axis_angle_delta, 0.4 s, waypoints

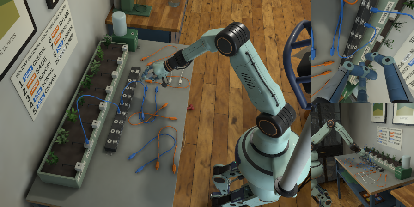R 578 -270 969, 76 9 -64, 65 -11 76, 25, tips 0 26 109, 16 8 146, -15 9 146. Base. Camera 342 780 2072, 11 -63 -77, -98 -17 1

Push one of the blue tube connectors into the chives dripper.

position: 0.0 2.8 -1.6; rotation: 0.45 0.74 -0.50 27.7; gripper: 2.4; thumb: 0.0 0.0 -0.1; index: 0.0 0.0 0.0; middle: 0.0 0.0 0.0
base: 0.0 0.0 0.0
